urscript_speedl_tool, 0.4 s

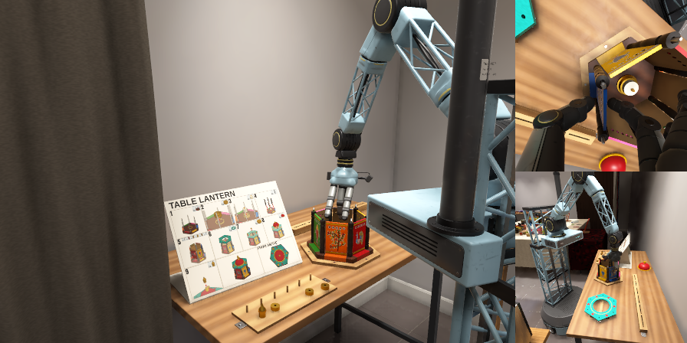R 315 451 1316, -5 99 -9, -40 -10 -91, 22, tips 0 -24 176, 30 124 157, 0 21 179, -30 125 157. Base. Camera 1377, 0 21 98, 100 2 0

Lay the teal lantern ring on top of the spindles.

speedl(in_tool([0.000, 0.008, -0.089, 0.00, 0.00, 0.04]), a=5)
rq_move(216)
set_thumb([0.000, 0.000, 0.000])
set_index([0.000, 0.000, 0.000])
set_middle([0.000, 0.000, 0.000])
set_ring([0.000, 0.000, 0.000])
set_base([0.000, 0.000, 0.000])
